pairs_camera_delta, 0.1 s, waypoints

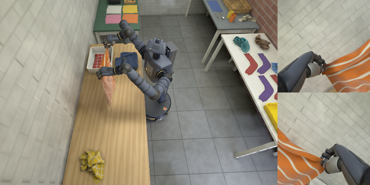R -268 -389 1275, -49 51 71, -86 -19 -47, 0, tips 17 48 121, 23 62 126, 4 60 126, -13 53 122, -28 54 109. L -270 -123 1109, -49 43 76, 87 32 38, 0, tips 16 -53 123, 21 -68 125, 4 -65 125, -12 -59 121, -27 -65 109. Base. Camera 1423, -1 -53 -85

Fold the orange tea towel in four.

R: position x=-33 y=+3 z=-1 rotation rx=-0.2 ry=-0.1 rz=-0.1 thumb thumb_x=+1 thumb_y=+19 thumb_z=-9 index index_x=-3 index_y=-19 index_z=-8 middle middle_x=+1 middle_y=-9 middle_z=-4 ring ring_x=+0 ring_y=+0 ring_z=+0 little little_x=+0 little_y=+0 little_z=+0 | L: position x=-33 y=+10 z=+6 rotation rx=-0.1 ry=+0.2 rz=+0.3 thumb thumb_x=+3 thumb_y=-26 thumb_z=-14 index index_x=-1 index_y=+15 index_z=-4 middle middle_x=+0 middle_y=+8 middle_z=-3 ring ring_x=+0 ring_y=+0 ring_z=+0 | base forward=+0 left=+0 turn_left=+0.0
